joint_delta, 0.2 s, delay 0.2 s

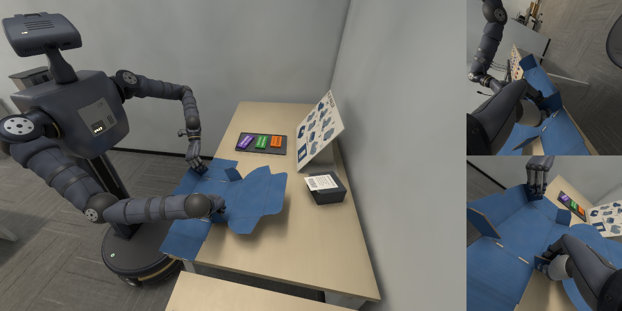R joints 50 9 -26 55 62 -94 -74, 599 -95 55, -5 -1 -100, -8 100 0, 0, tips 15 41 124, 19 53 125, 4 54 125, -12 54 121, -28 52 109. L joints 40 58 -65 120 67 -43 -50, 441 137 57, 43 -4 -90, 8 100 0, 0, tips 16 -39 124, 22 -52 126, 5 -50 124, -12 -47 121, -27 -49 109. Torso joints 662. Base. Camera 879 -511 721, -29 73 -62, 94 33 -6

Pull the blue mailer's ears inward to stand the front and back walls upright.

R331568515785452633479500t503523490i500487495m500492496r501497499l501499500 L536462490426584454461500t502478490i498516493m500505497r501503498l499499500 B500500500
